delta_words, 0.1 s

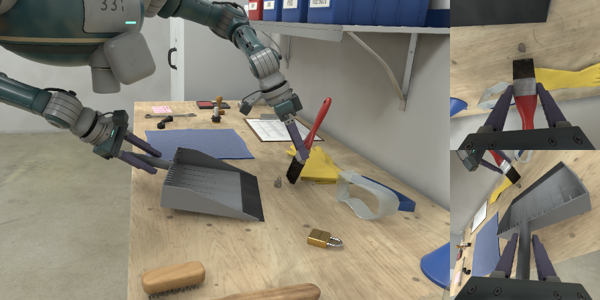R -153 317 845, 66 60 44, -16 69 -70, 30. L 194 301 913, 45 89 2, -4 0 100, 50. Camera 399, 1 32 95, 100 -3 0

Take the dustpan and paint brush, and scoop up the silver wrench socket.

R right 1 up 1 tipright 1 close 30 L left 27 down 8 near 2 ccw 1 tipleft 2 close 9
